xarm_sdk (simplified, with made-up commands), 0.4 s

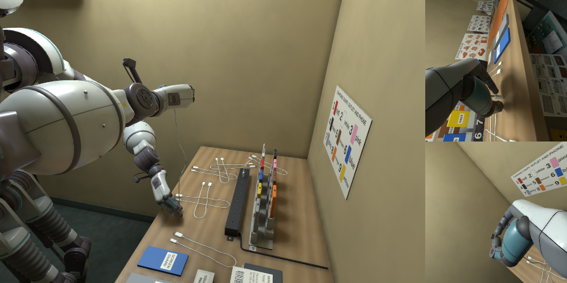R 565 -13 507, -14 95 -27, 99 15 -1, 3, tips 24 41 133, 27 71 136, 9 56 79. L 561 -14 30, 63 -9 -77, -7 98 -17, 10, tips 22 -36 153, 23 -80 155, 8 -54 93. Base. Camera 611 -797 718, 9 89 -44, 100 -10 2
right.set_servo_cartesian([564.8, -12.9, 507.3, -178.2, -74.6, 96.7])
right.set_gripper_position(18)
right.move_thumb(24.2, 40.7, 133.4)
right.move_index(26.9, 71.2, 136.0)
right.move_middle(8.8, 56.1, 78.6)
left.set_servo_cartesian([561.4, -14.1, 29.7, -167.3, 37.7, -168.3])
left.set_gripper_position(74)
left.move_thumb(21.5, -36.2, 153.2)
left.move_index(23.3, -79.6, 154.9)
left.move_middle(8.4, -54.4, 92.8)
base.move(0.0, 0.0, 0.0)

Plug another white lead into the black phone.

right.set_servo_cartesian([564.6, -12.8, 507.4, -178.2, -74.6, 96.7])
right.set_gripper_position(0)
right.move_thumb(25.2, 48.6, 129.5)
right.move_index(28.0, 63.7, 132.2)
right.move_middle(8.8, 56.2, 78.5)
left.set_servo_cartesian([558.3, -14.4, 29.2, -166.2, 39.5, -168.1])
left.set_gripper_position(32)
left.move_thumb(21.5, -41.2, 153.2)
left.move_index(24.3, -74.6, 154.9)
left.move_middle(8.3, -54.5, 92.7)
base.move(0.0, -0.1, 0.0)
